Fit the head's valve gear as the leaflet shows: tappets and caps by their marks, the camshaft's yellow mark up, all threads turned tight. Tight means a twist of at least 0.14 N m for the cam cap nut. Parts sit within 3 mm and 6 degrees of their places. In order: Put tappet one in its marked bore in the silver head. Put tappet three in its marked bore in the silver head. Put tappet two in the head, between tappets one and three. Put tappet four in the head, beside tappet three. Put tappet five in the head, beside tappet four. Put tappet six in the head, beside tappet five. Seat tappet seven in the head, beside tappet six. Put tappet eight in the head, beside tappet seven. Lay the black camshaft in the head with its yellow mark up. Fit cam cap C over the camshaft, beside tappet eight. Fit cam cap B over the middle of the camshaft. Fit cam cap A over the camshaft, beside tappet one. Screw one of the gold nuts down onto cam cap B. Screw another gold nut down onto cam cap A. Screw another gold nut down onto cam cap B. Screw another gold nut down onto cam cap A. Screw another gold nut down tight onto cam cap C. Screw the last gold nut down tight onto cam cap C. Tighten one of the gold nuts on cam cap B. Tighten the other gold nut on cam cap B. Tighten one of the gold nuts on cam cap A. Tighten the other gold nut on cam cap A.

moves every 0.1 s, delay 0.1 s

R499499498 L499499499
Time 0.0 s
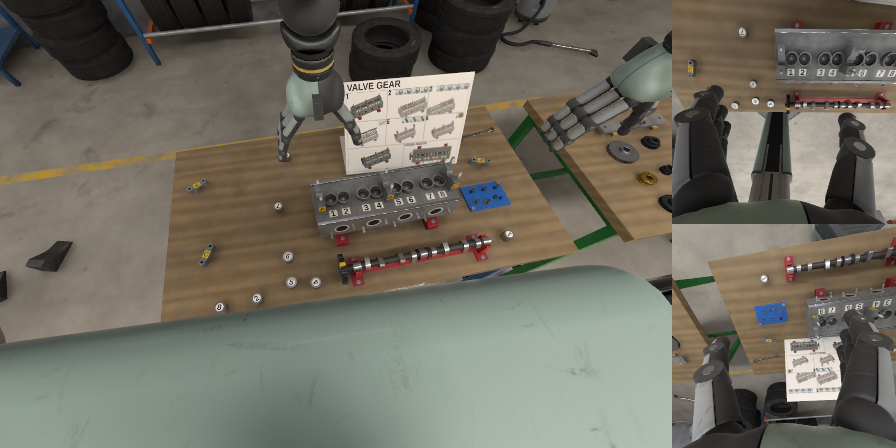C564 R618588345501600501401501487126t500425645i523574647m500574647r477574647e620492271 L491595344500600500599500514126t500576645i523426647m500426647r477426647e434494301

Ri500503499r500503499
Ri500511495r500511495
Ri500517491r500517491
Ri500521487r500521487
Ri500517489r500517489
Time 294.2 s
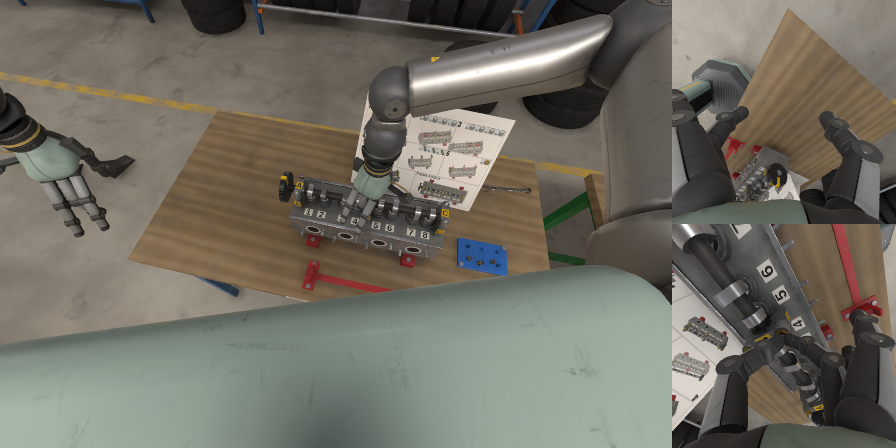C564 R522644339500600500429500429000t500492642i523580644m500507644r477580644e588543330 L373616329500600500470500595083t500552645i523398630m500451646r477398629e361527260

R503504498499554500500t500499501i500506497r500505497e498500500
R503504498500554500500i500505497r500504497e497497501
R503504498500554499500e498502501 Le500500502
R502505499500553499500i500503498r500503498e498508501
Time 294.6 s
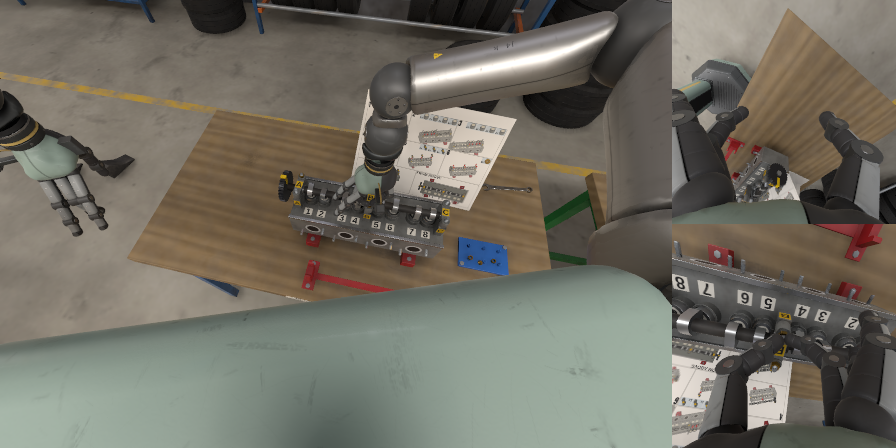C564 R522643339500600500400500501000t500491642i523587640m500509645r477587641e588542330 L373616329500600500470500595083t500552645i523398630m500451646r477398629e361527260

R503504499500553499500t500502500e499501501
R503504499500554499500e498499501
R503504499500554499500m500493498e499503501
R504504498500546500500t500501500i500501499m500495499r500501499e501508499
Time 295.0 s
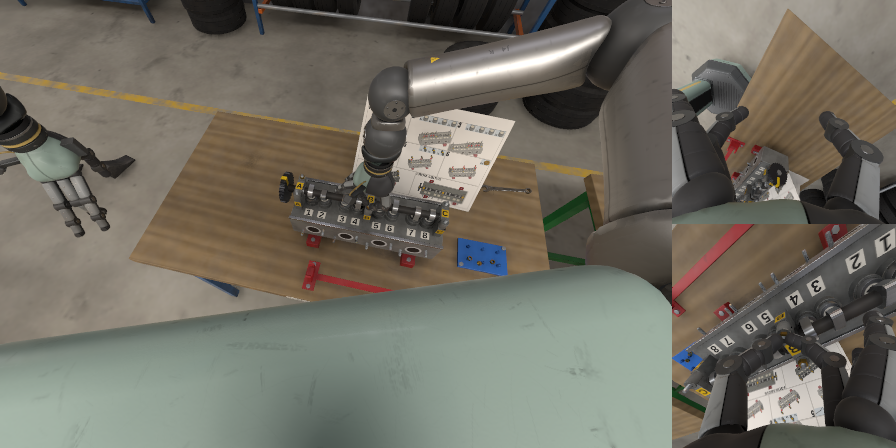C564 R521644339500600500431500572001t500490643i523590639m500509645r477589639e588542330 L373616329500600500470500595083t500552645i523398630m500451646r477398629e361528260

R503504498500532500500t500497501i500506496m500500499r500506496e501507500 Le501498502
R503504497499518499500t500493501i500510493m500507501r500511492
R503504498499508499500t500492501i500512491m500508501r500512491
R503503498500502500500t500492501m500509502
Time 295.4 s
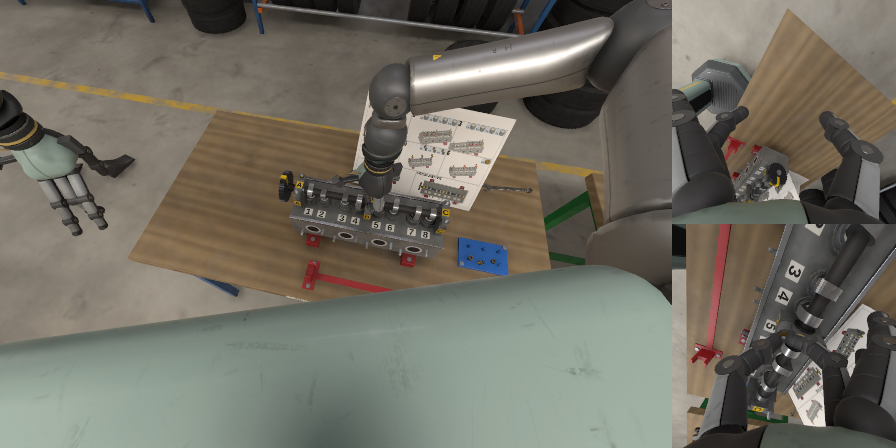C564 R521644339500600500475500597007t500486644i523597634m500511644r477597634e588544330 L373616329500600500470500595083t500552645i523398630m500451646r477398629e361528259

Rm500507502
Rt500498500m500503501
Rm500500501
Rm500499500
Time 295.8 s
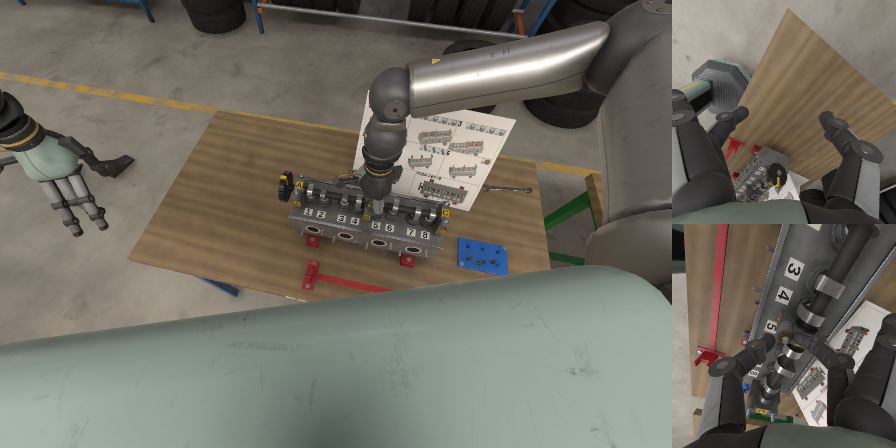C564 R522644338500600500476500597021t500480645i523602629m500519647r477602629e588544330 L373616329500600500470500595083t500552645i523398630m500451646r477398629e361528259

R501499499500496500500
R501497499500489500500
R501497499500476500500
R502498499500460500500e496491501
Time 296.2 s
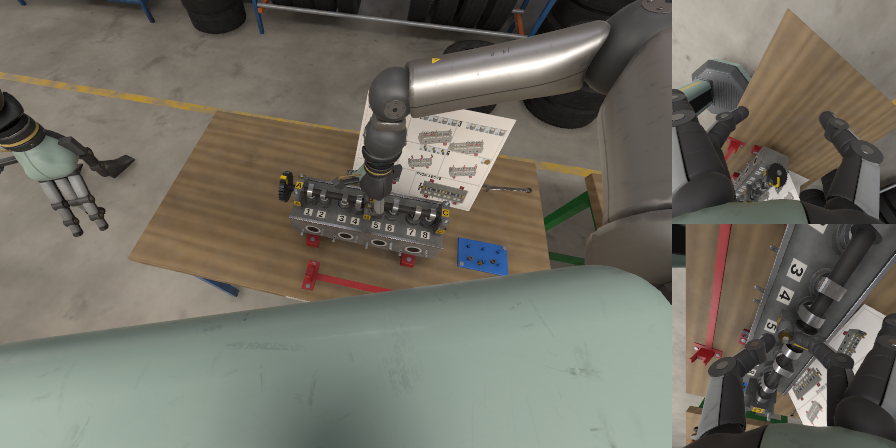C564 R522644338500600500469500595020t500481645i523603629m500518647r477602629e588544330 L373616329500600500470500595083t500552645i523398630m500451646r477398629e361528259

R502499499500450501500
R501499500500447501500
R501500499500447500500
R501500499500447500500e495491501
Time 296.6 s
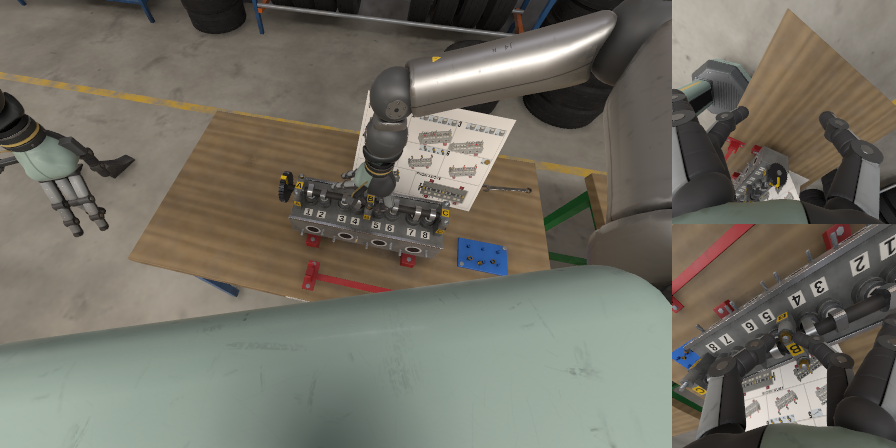C564 R522644339500600500416500554019t500481645i523603629m500518647r477602629e588541330 L373616329500600500470500595083t500552645i523398630m500451646r477398629e361528259

R501500499500447500500
R501499499500447500500e495490501
R501499499499447500500
R501499499499447501500
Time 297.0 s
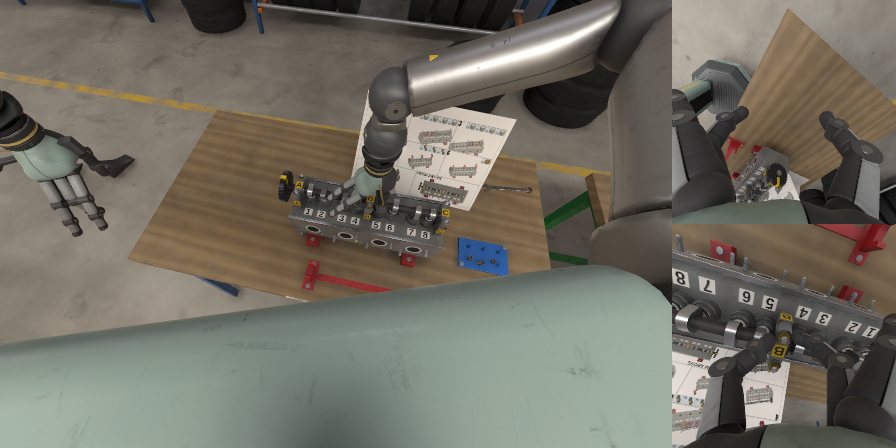C564 R522644338500600500403501477019t500481645i523603629m500518647r477602629e586537330 L373616329500600500470500595083t500552645i523398630m500451646r477398629e361528259

R502500499500447501500e494491500
R502500499500447500500
R501499499500448500500
R501499499500448501500e494490499
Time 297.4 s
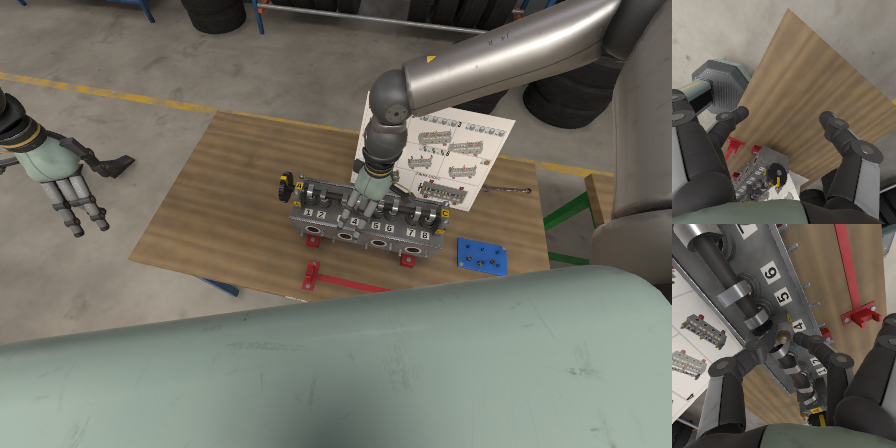C564 R522644339500600500449500414019t500481645i523603629m500518647r477602629e584533330 L373616329500600500470500595083t500552645i523398630m500451646r477398629e361528259

R501499499500447501500
R502499499500446500500
R502499499500447500500
R501500499500447500500e499501501
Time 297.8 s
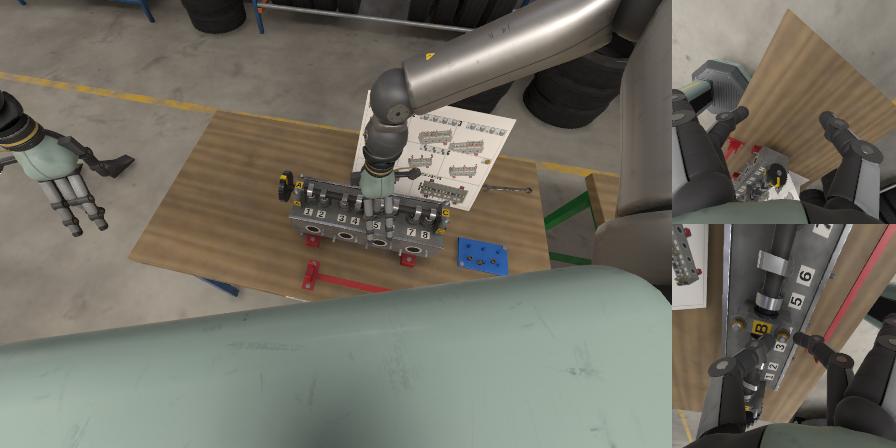C564 R522643339500600500525500403019t500481645i523603629m500518647r477602629e582528330 L373615329500600500470500595083t500552645i523398630m500451646r477398629e361527259

R500500499499447500500
R501500499499447500500e498500501
R501500500500455501500t500503500m500496500e503503500
R501501499500468501500t500504500m500494500
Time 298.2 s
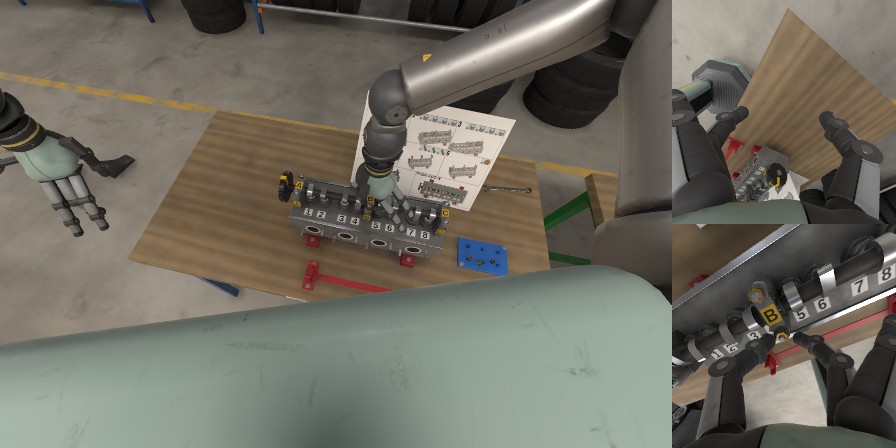C564 R522644339500600500587499450019t500481645i523603629m500518647r477602629e581528330 L373616329500600500470500595083t500552645i523398630m500451646r477398629e361528259

R501502499500482500500t500504500
Rt500504501m500494500
Rt500501500m500497499
Rt500504499i500497503m500493497r500497502
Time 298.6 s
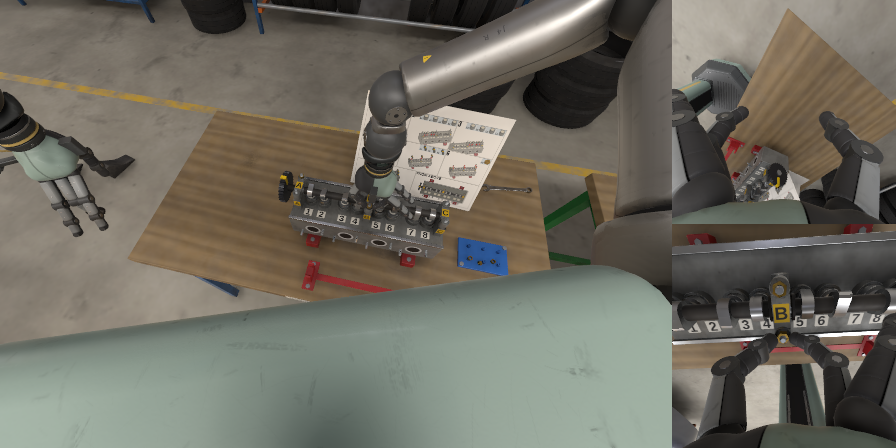C564 R522644339500600500598500480011t500484645i523603629m500513647r477602629e581528330 L373616329500600500470500595083t500552645i523398630m500451646r477398629e361528259

R502499499500504500500t500506497i500494505m500488495r500494505
R502499499500511500500t500507497m500489495r500494505
R501500499500524500500t500509497i500494505m500488495r500494505
R501500499501539500500i500494505m500488495r500494505
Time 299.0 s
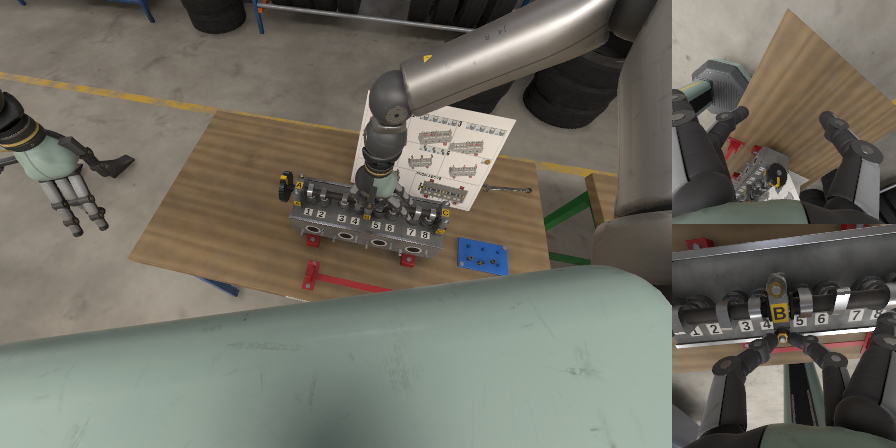C564 R522644339500600500596500473009t500484645i523598633m500511646r477598633e581529330 L373616329500600500470500595083t500552645i523398630m500451646r477398629e361528259

R501500499501548500500t500509497i500494505m500487495r500493505
R501499499501551500500t500510496i500493505m500486494r500493504
R502500500500551500500t500511495m500485493r500494504e504509500
R502500499500552500500r500493504
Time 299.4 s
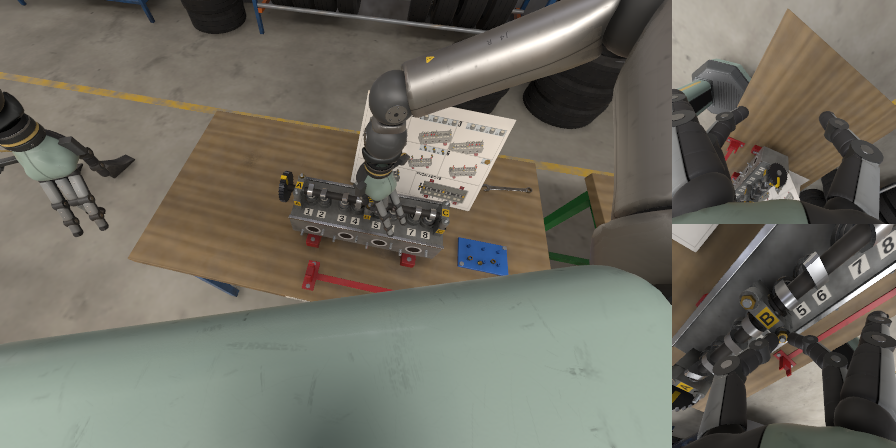C564 R522644339500600500559500420008t500485645i523592638m500511646r477590639e584533330 L373616329500600500470500595083t500552645i523398630m500451646r477398629e361528259

R502500499500551500500i500498501r500493504
R502500499500551500500
R501500499500551500500t500510496i500497501m500486494r500496502e500508501
R501501499500551499500t500505499m500492498
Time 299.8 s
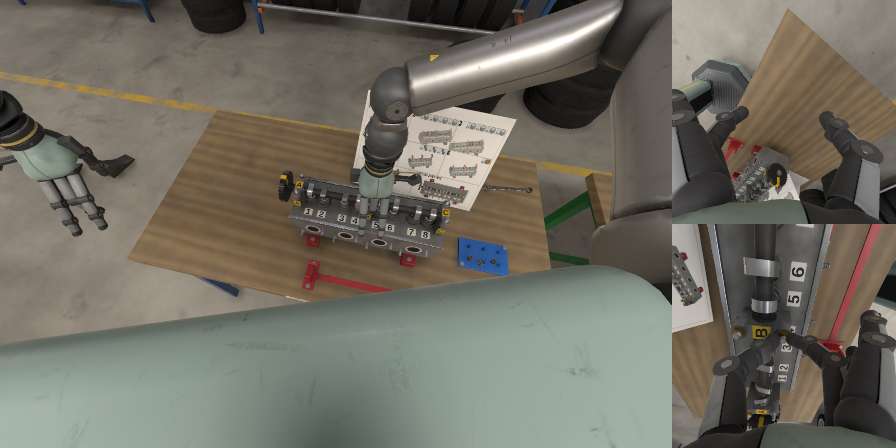C564 R522644339500600500486500401005t500486644i523588641m500510645r477583643e586537330 L373615329500600500470500595083t500552645i523398630m500451646r477398629e361527259

R501502499500552500500t500502500i500499500m500497500r500502499
R502502499500551500500t500503499m500496499r500504497
R502503499500551500500e500508500
R502503499500551499500t500503499i500502499m500497500r500505497
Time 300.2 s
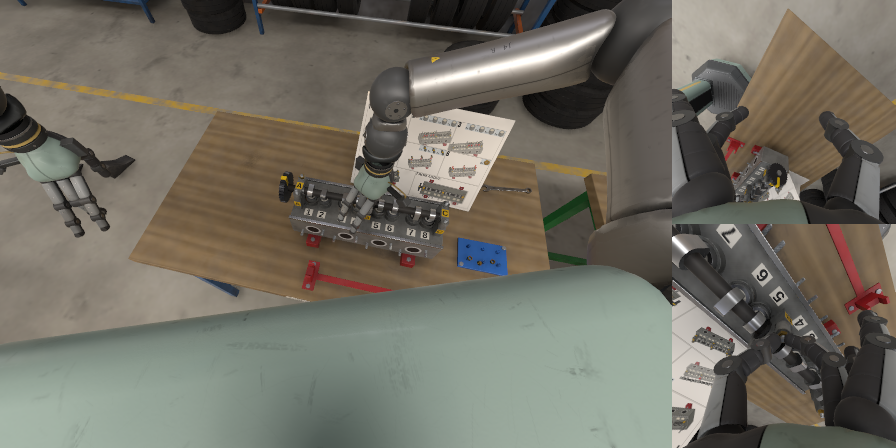C564 R522644339500600500421500438002t500487644i523586641m500508645r477583643e588541330 L373616329500600500470500595083t500552645i523398630m500451646r477398629e361528260

R502503498500551499500i500503498r500505497
R502503499500551500500i500504498e500505500
R502503499500544500500t500501500i500501500m500498500r500501500e496495501
R502503499500531499500t500500499i500498501m500500499r500497502
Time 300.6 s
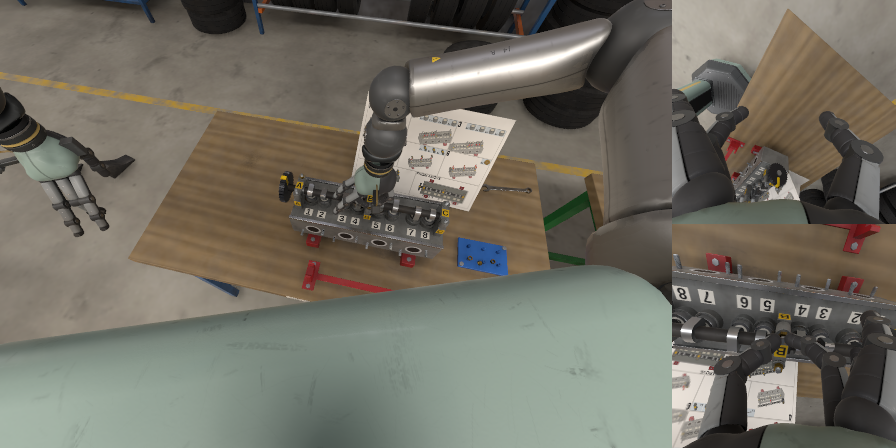C564 R522644339500600500401500510003t500488644i523588640m500508645r477588640e588543330 L373616329500600500470500595083t500552645i523398630m500451646r477398629e361528259

R502503498500518499500t500499500r500497502
R502503498500508500500m500501500
Rt500498500
Rm500502501
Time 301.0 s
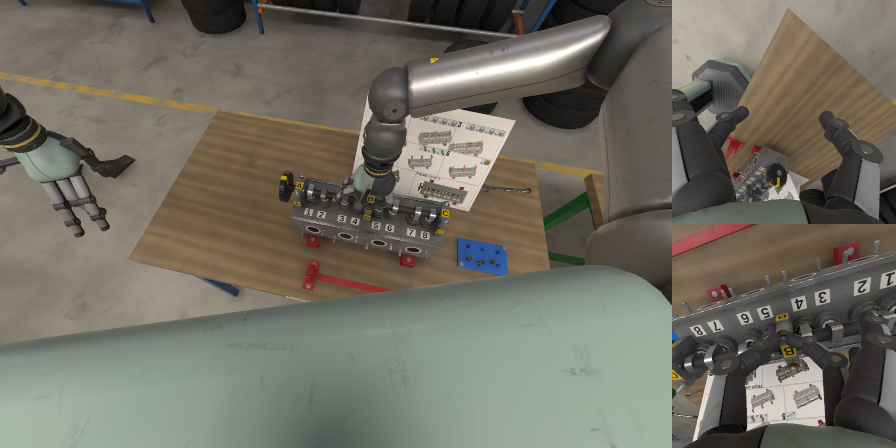C564 R522644339500600500409500541004t500487643i523586641m500509644r477586641e588543330 L373616329500600500470500595083t500552645i523398630m500451646r477398629e361528259

Rt500495500m500504501
R502502499m500505501
Rt500497501m500504501
R504495499t500500501
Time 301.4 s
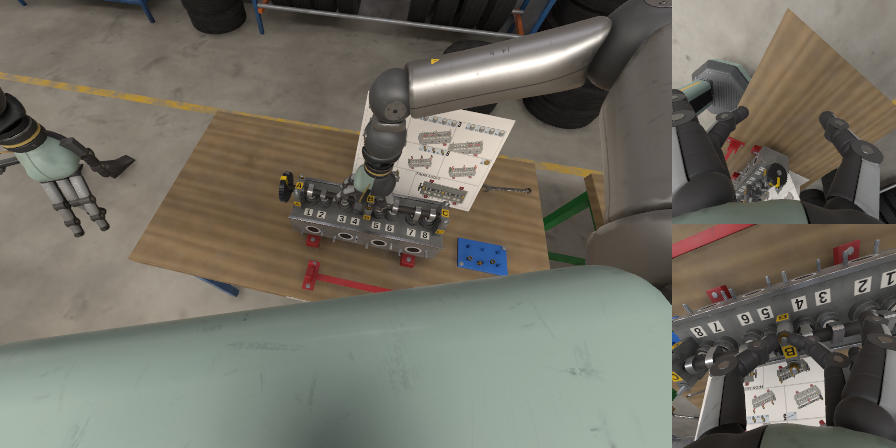C564 R522645339500600500409500541011t500484643i523586641m500513645r477586641e588543330 L373616329500600500470500595083t500552645i523398630m500451646r477398629e361528259

R507484497t500501500
R513481496501494500500t500498500i500507496m500504500r500506496
R519486494500483500500t500497501i500510493r500511492
R528493491500473500500t500496501i500513491m500503501r500513491
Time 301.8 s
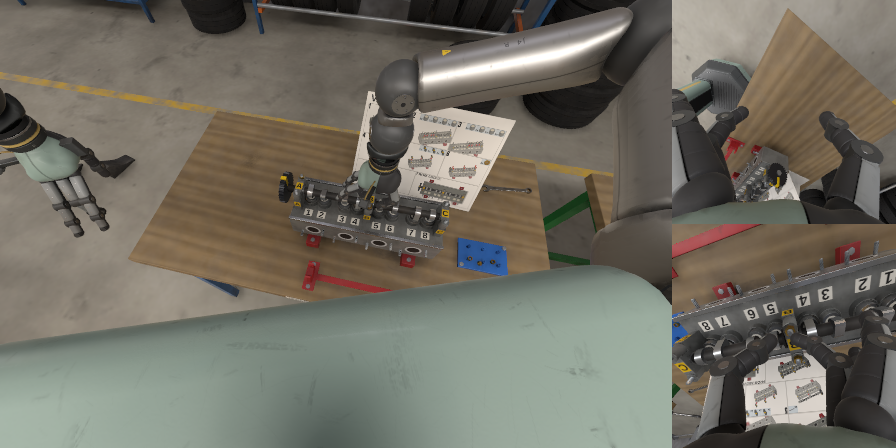C564 R525640338500600500407500538014t500483644i523587640m500516646r477587641e591540328 L373616329500600500470500595083t500552645i523398630m500451646r477398629e361528259

R538497490500467500500i500510492m500502501
R543499489499465500500i500507495r500506495e534494479
R542498489499464500500i500504497r500504497
R542498489500464500500r500503497
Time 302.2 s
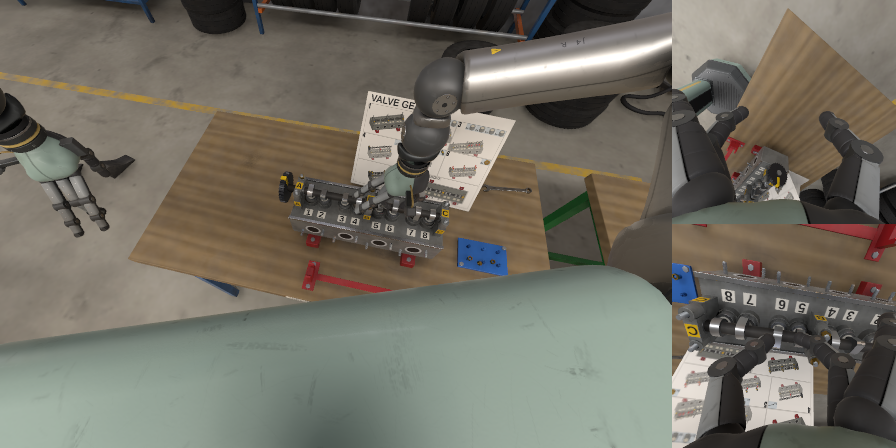C564 R539638334500600500400500492021t500480645i523600631m500519646r477599632e605537321 L373616329500600500470500595083t500552645i523398630m500451646r477398629e361528259

R546499488500464500500
R548500487500464500500
R546500487500464500500
R545504488500465500500r500502498e530506462
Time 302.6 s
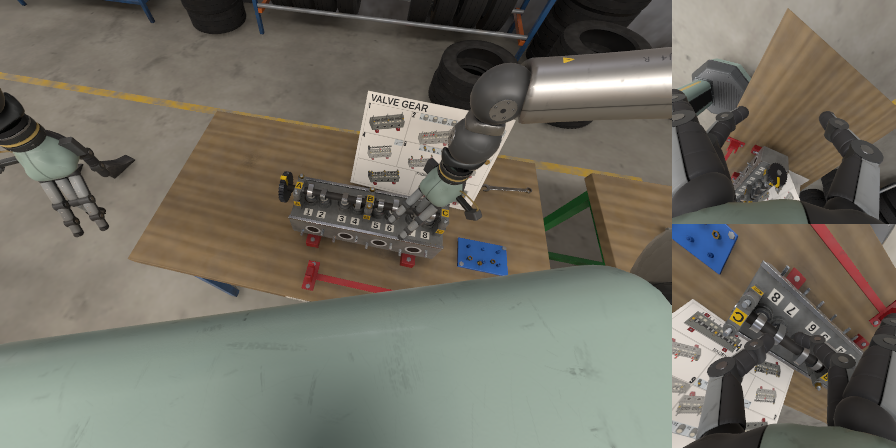C564 R559638329500600500418500442022t500480645i523602629m500519647r477599632e622538307 L373616329500600500470500595083t500552645i523398630m500451646r477398629e361528259

R542510489500469500500r500502498
R537520490500472500500
R532529491500473499500r500505495
R529536492500473499500
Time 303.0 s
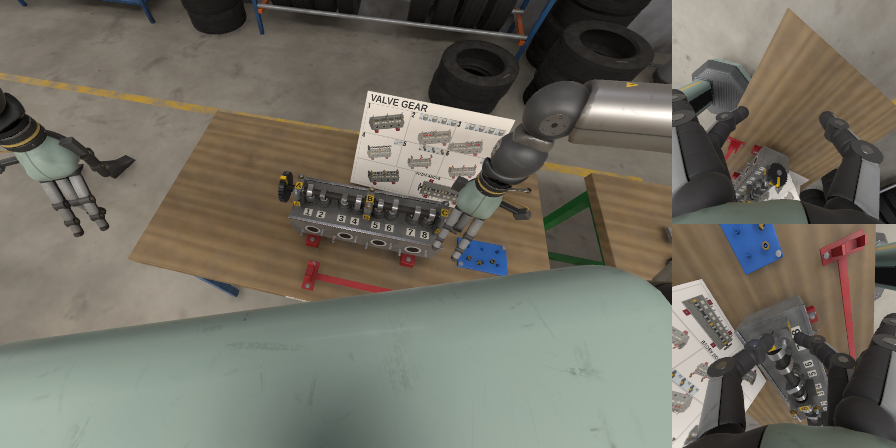C564 R576642325499600500454500411022t500480645i523602629m500519647r477597634e634542290 L373616329500600500470500595083t500552645i523398630m500451646r477398629e360528260

R530540492500474500500e509521480 Le501499502
R530542492500475501500e509519480
R531543490501475500500e506514484
R530541492501475500500e504511489
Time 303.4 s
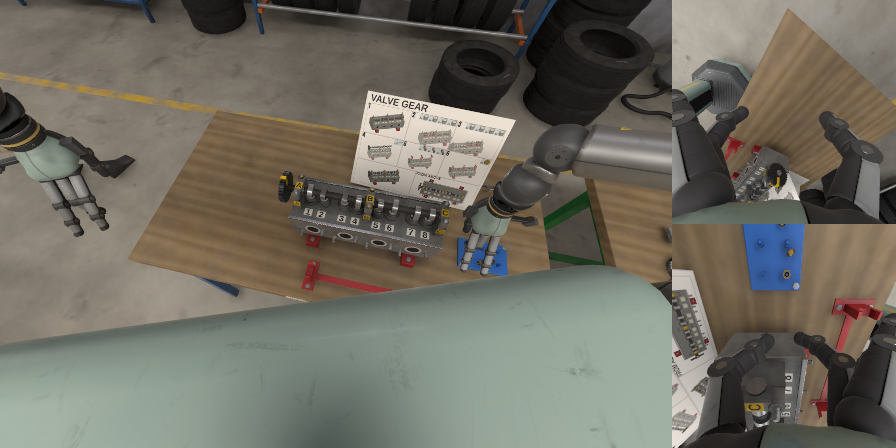C564 R590660322500600499491499400022t500480645i523602629m500519647r477598633e638550281 L373616329500600500470500595083t500552645i523398630m500451646r477398629e361527259

R528538492501476500500
R522532494501481500500
R514523496500488500500
R507513497500494500500
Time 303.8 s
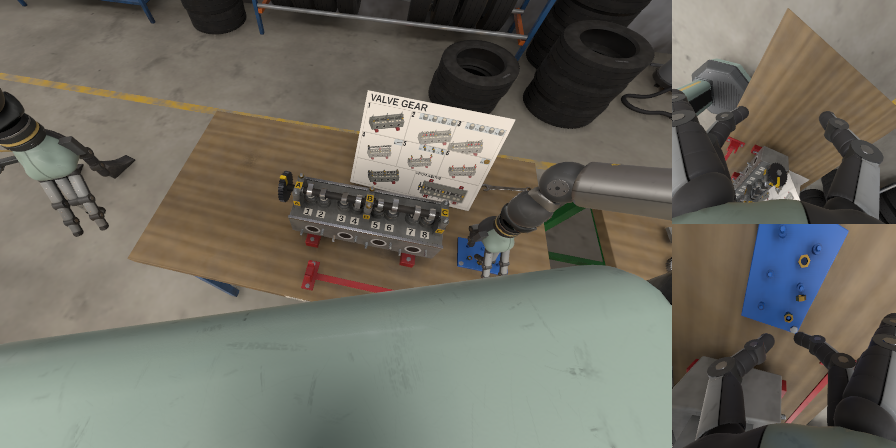C564 R602676319501600500524500403022t500479645i523602629m500519647r477598633e639554278 L373615329500600500470500595083t500552645i523398630m500451646r477398629e360527260

R502505498
hold
hold
hold
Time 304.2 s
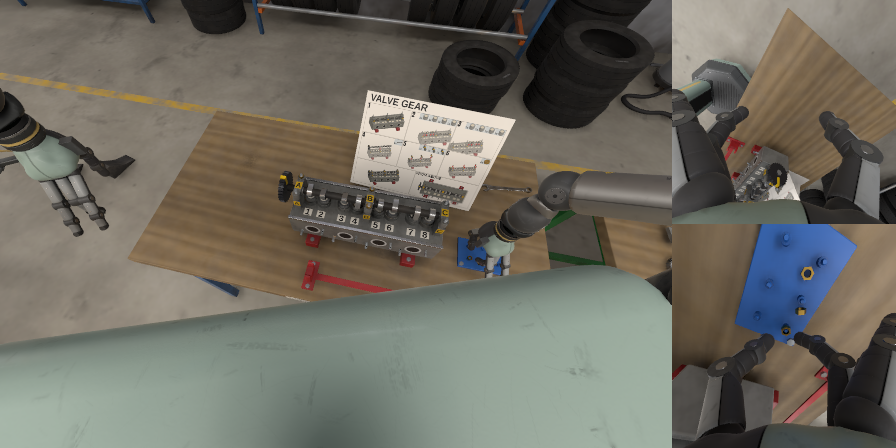C564 R604680318501600500530500404022t500479645i523602629m500519647r477598633e639555279 L373616329500600500470500595083t500552645i523398630m500451646r477398629e360527260

hold
R500499500
R499499500
hold
R499499499
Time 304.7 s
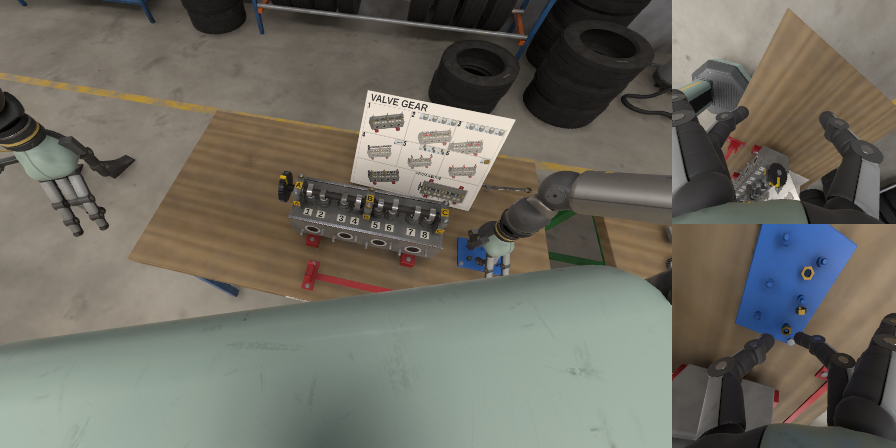C564 R604680318501600500529500404022t500479645i523602629m500519647r477598633e639555279 L373616329500600500470500595083t500552645i523398630m500451646r477398629e360527260

hold
hold
R500507497
R499514495500500501500
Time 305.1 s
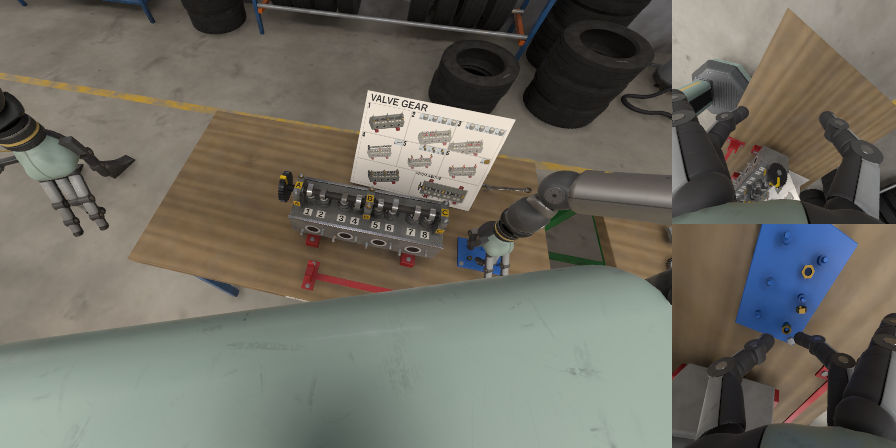C564 R603680318501600500529500404022t500479645i523602629m500519647r477598633e639555279 L373616329500600500470500595083t500552645i523398630m500451646r477398629e360527260

R499515496
R500513498
R500508499
hold
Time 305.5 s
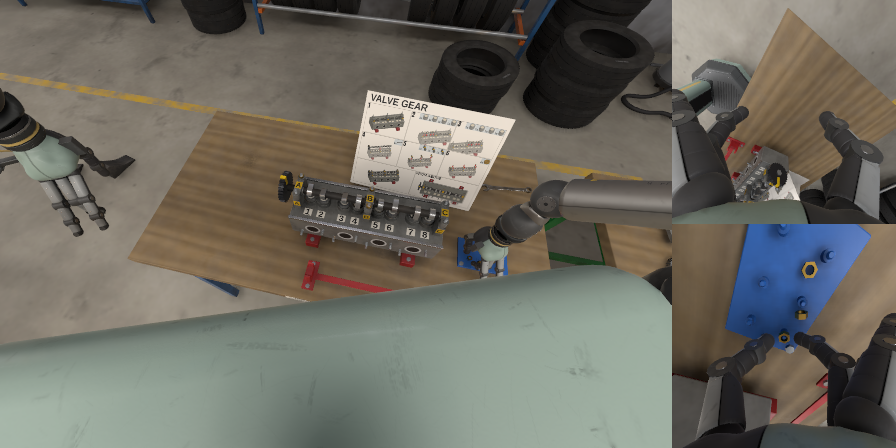C564 R603687317500600500530500404022t500479645i523602629m500519647r477598633e637557282 L373616329500600500470500595083t500552645i523398630m500451646r477398629e360527260

hold
Rt500501500m500498500
Rt500505500m500495500
hold
Rm500495500
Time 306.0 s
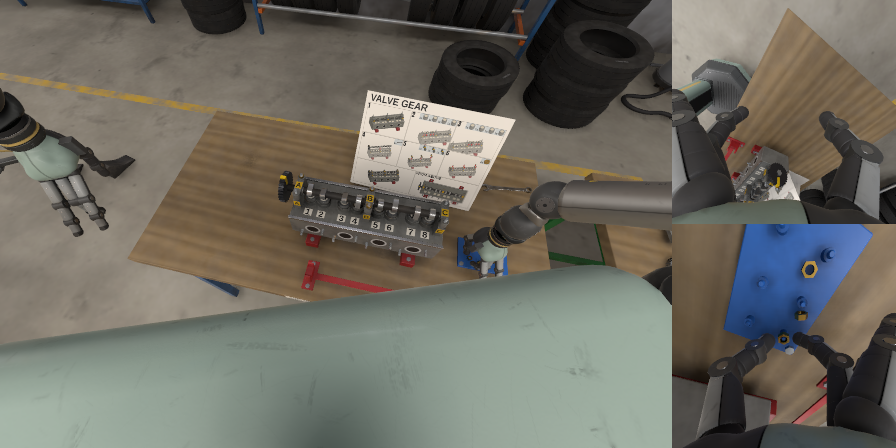C564 R603687317500600500530500404017t500481645i523602629m500517647r477598633e637557282 L373616329500600500470500595083t500552645i523398630m500451646r477398629e360527260

Rt500505500m500495500
Rt500501500m500499500
Rt500504499i500499501m500494498r500503497
Rt500506498i500495504m500490496r500499500
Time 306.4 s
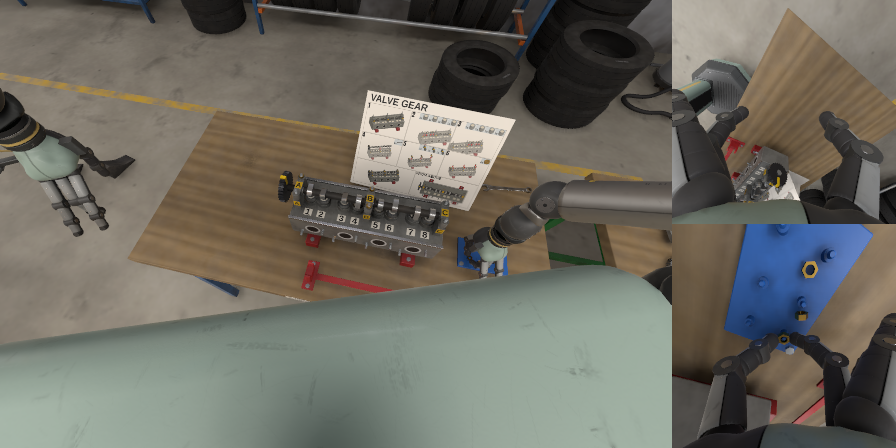C564 R603687317500600500530500404011t500485645i523602629m500514647r477598633e637557282 L373616329500600500470500595083t500552645i523398630m500451646r477398629e360527260

Ri500492506r500496503
Rt500507498r500495503
Ri500494505r500497502
Ri500493504r500499501
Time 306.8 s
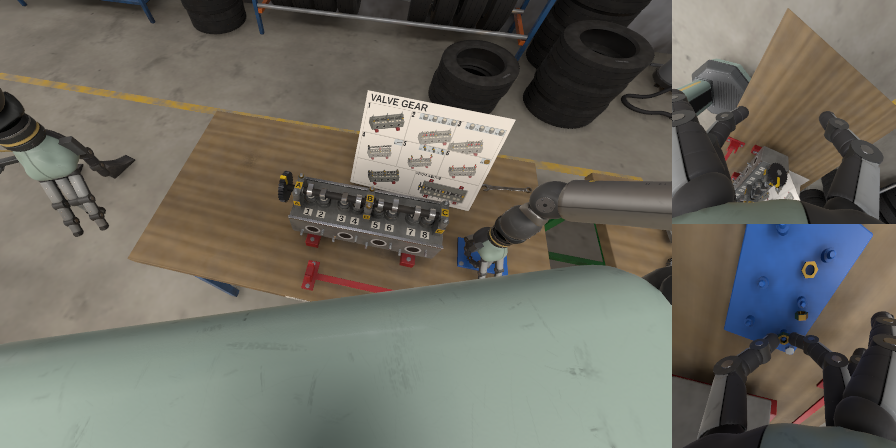C564 R603687317500600500530500404008t500486645i523595635m500512646r477590639e637557282 L373616329500600500470500595083t500552645i523398630m500451646r477398629e360527260

Ri500493504r500501500
R500499499i500493504m500491496
R500496499i500493504
R500491499i500493504r500499501
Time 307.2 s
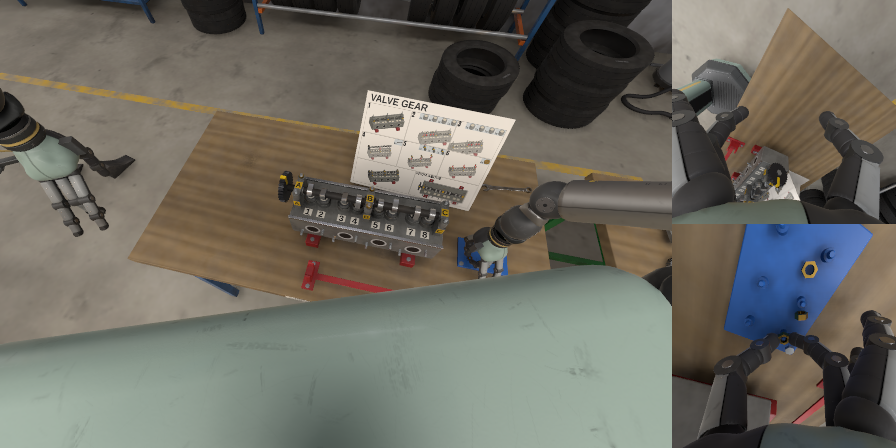C564 R603687317500600500530500404008t500486645i523587640m500512646r477589640e637557282 L373616329500600500470500595083t500552645i523398630m500451646r477398629e360527260

R499484500i500493504r500498501
R497476500500499500500i500494503
R491467501500495500500
R485461503500492500500r500498501
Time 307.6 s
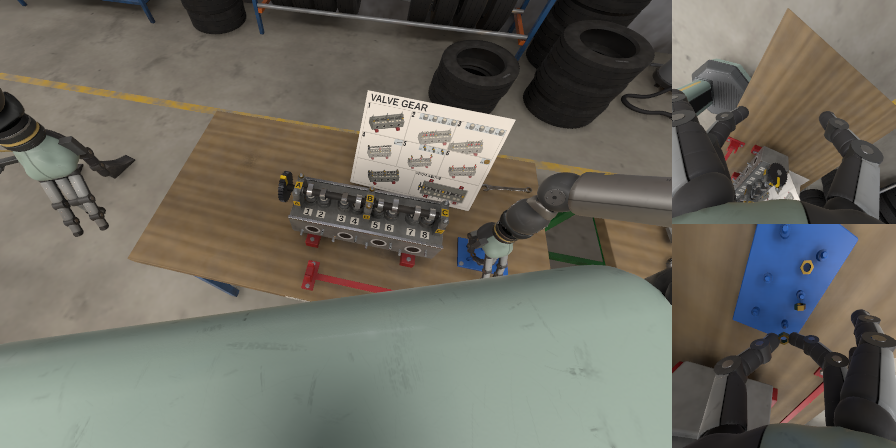C564 R602678317500600500531500405008t500486645i523579645m500512646r477587641e639555279 L373616329500600500470500595083t500552645i523398630m500451646r477398629e360527260

R479457505500489500500r500497502
R475455505500488500500
R475455505500488499500
R475455505500487499500
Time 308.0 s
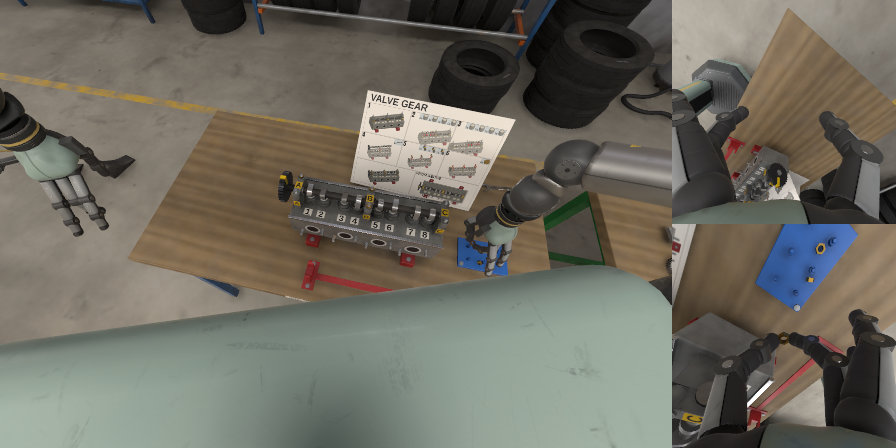C564 R593659320500600500546501411008t500486645i523578645m500512646r477584643e640552276 L373616329500600500470500595083t500552645i523398630m500451646r477398629e360527260

R474456506500486500500m500491497r500501499
R471458506500486500500
R466465507499484500500
R460474509499481500500r500498501e479484542
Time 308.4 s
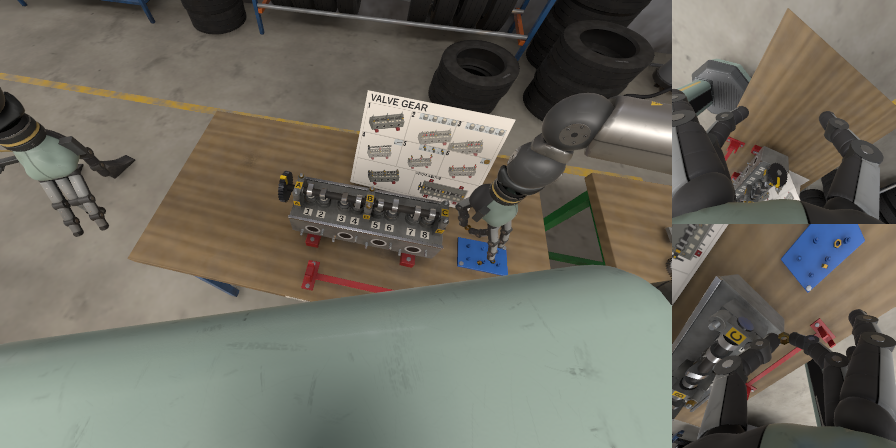C564 R578639323500600501566501425008t500486645i523578645m500513646r477585642e636547286 L373616329500600500470500595083t500552645i523398630m500451646r477398629e360527260

R455485510500480500500e472478548
R452494511500479500500e464479551
R451498511500478500500e460485549
R451498511500477500500e458488545
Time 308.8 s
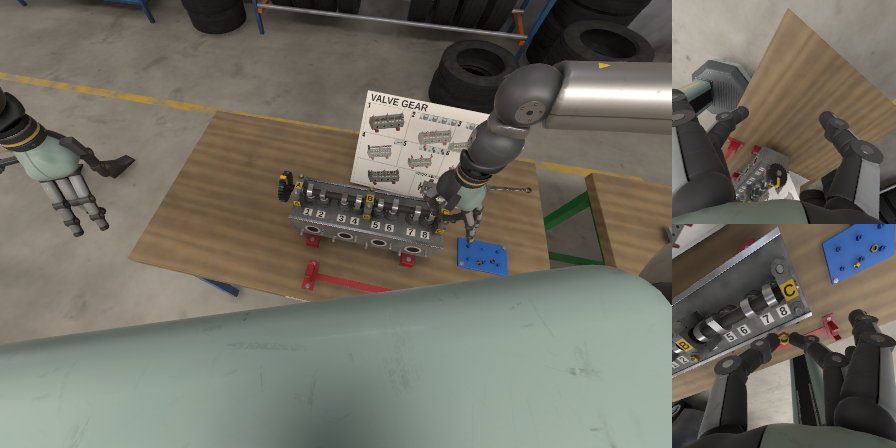C564 R560635328500600500584500446008t500486645i523578645m500513647r477583643e627540302 L373616329500600500470500595083t500552645i523398630m500451646r477398629e361527260

R451498510500475501500e454484540
R452499510500474501500e452485535
R452499511500474500500e451491532
R451499511500475500500e451496528
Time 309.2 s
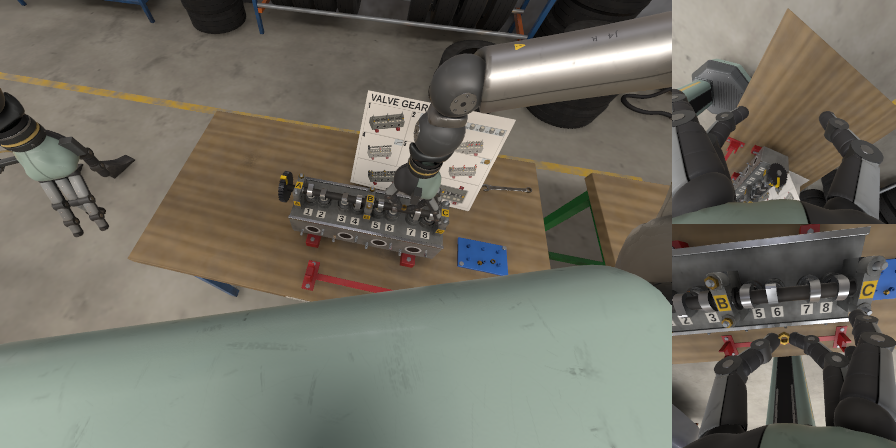C564 R539635333500600500598500482008t500486645i523578645m500513647r477583643e607534319 L373616329500600500470500595083t500552645i523398630m500451646r477398629e361527259

R450499512500476501500e452496523
R451499512500476501500
R451499512500476500500
R450499511500475500500
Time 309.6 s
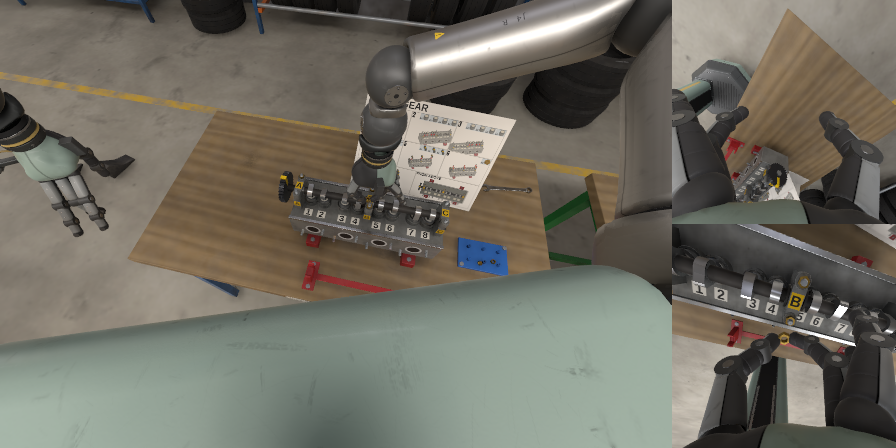C564 R517635338500600500598500519008t500486645i523578645m500513647r477583643e585532330 L373616329500600500470500595083t500552645i523398630m500451646r477398629e361527259

R450499511501475501500
R451499511501476501500
R451499511500476501500
R452499511500476501500
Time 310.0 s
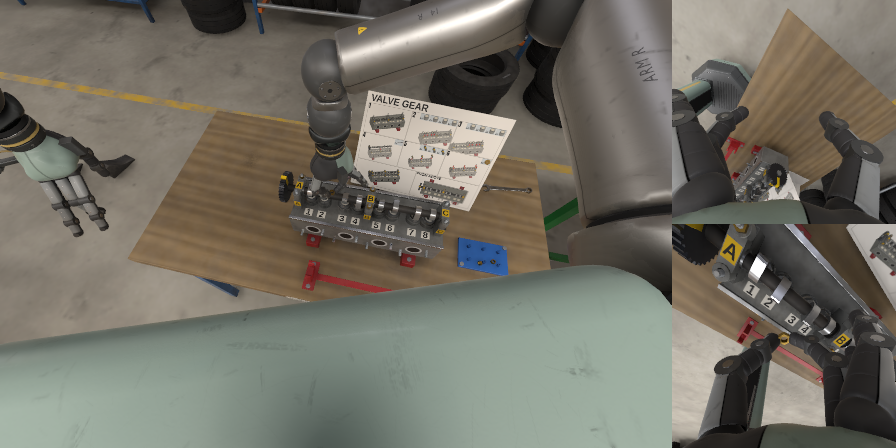C564 R494635343500600500585500553008t500486645i523578645m500513647r477583643e563532334 L373616329500600500470500595083t500552645i523398630m500451646r477398629e361527259

R454499511500477500500
R459499510501480500500
R472502506501486501500
R486506503501492501500
